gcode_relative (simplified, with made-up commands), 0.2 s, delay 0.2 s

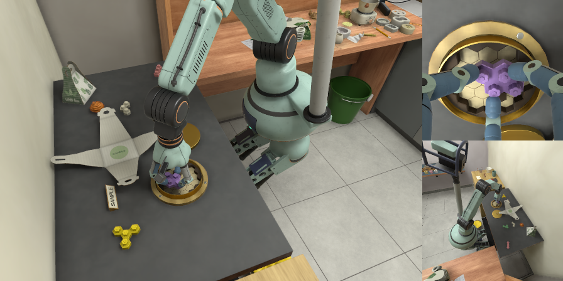R 393 338 48, 2 -1 -100, 52 -85 2, 37, tips 0 -25 146, 23 13 146, -23 14 146. Base. Camera 445 844 706, -20 -67 -71, -96 29 0

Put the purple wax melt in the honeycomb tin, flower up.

G91 G1 X0.1 Y-0.1 Z-4.7 A0.0 B0.2 C0.2 S22.1
